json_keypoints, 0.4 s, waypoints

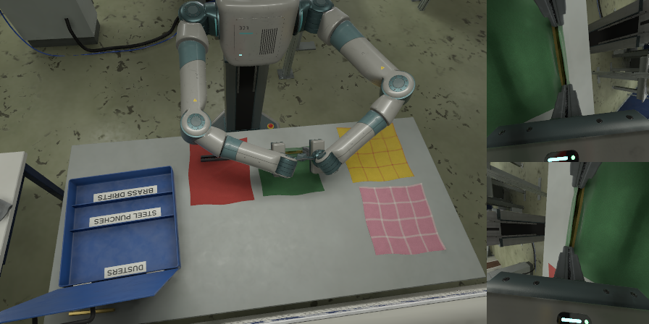R 476 36 914, -63 1 -77, 77 -1 -63, 2. L 479 189 915, -63 0 -77, -77 1 63, 2. Base. Camera 1074 -201 2045, -45 9 -89, 12 99 4
{"right": {"points": [552.1, 34.9, 1007.0, 467.5, 36.0, 921.1, 484.6, 35.6, 907.1]}, "left": {"points": [554.7, 188.4, 1007.5, 470.3, 188.9, 921.5, 487.3, 188.8, 907.6]}, "base": [0.0, 0.0, 0.000]}

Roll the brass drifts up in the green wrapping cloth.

{"right": {"points": [576.6, 33.9, 995.1, 483.8, 35.5, 918.0, 501.0, 35.2, 901.1]}, "left": {"points": [579.7, 188.6, 995.9, 486.7, 189.5, 919.0, 503.9, 189.4, 902.1]}, "base": [0.0, -0.1, 0.000]}
